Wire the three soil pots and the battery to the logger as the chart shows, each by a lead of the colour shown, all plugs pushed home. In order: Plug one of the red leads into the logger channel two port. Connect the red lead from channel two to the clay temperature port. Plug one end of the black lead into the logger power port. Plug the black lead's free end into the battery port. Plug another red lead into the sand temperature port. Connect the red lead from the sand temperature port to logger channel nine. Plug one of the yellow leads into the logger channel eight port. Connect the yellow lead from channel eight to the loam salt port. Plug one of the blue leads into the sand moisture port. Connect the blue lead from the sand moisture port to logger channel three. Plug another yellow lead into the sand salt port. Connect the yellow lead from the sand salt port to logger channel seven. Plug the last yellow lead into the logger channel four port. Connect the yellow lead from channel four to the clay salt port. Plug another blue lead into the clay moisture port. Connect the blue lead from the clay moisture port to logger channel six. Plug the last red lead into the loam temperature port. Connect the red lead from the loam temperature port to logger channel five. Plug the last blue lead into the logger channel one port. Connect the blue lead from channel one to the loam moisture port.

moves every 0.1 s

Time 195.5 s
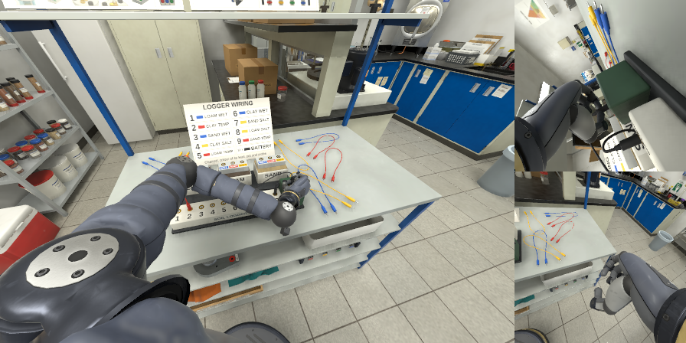C541 R623567290471594517550500587015t517526606i517568608m506544574r491540566l478539560e633573198 L533618373477524594403499476000t518465606i519445607m506455563r490457556l478458551e446582341 E531542

hold
hold
hold
L500505499
L500506499
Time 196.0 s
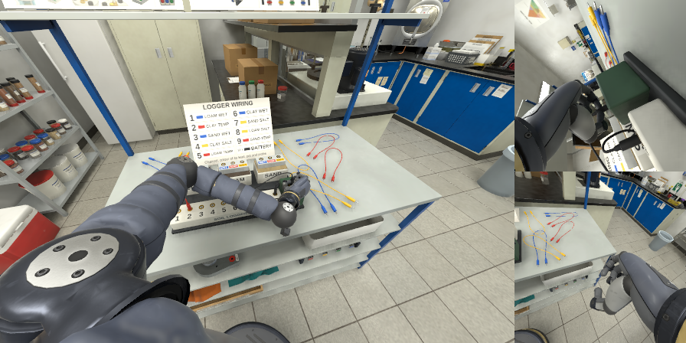C541 R623567290471594517550500587015t517526606i517568608m506544574r491540566l478539560e633573198 L533618372476524594403499476000t517465606i519445607m506455563r490457556l478458551e447582341 E531542

L499508498
L499510498
L498510499
L498511500
L497511501
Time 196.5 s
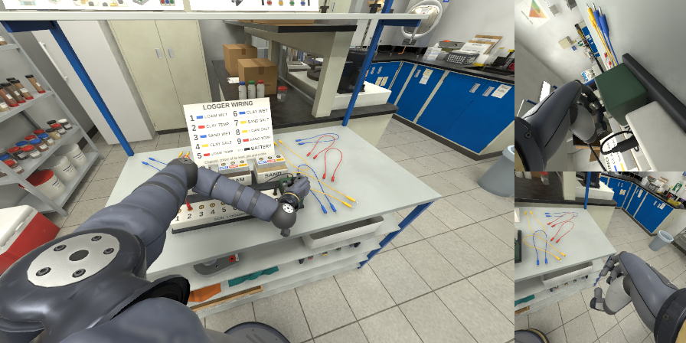C541 R623567290470594518550500587015t517526606i517568608m506544574r491540566l478539560e633573199 L533620372477524594403499476000t516464606i519444607m506455563r490457556l478458551e447583341 E531542

L497509501
L498508500
L500509500
L500510499
L500510497
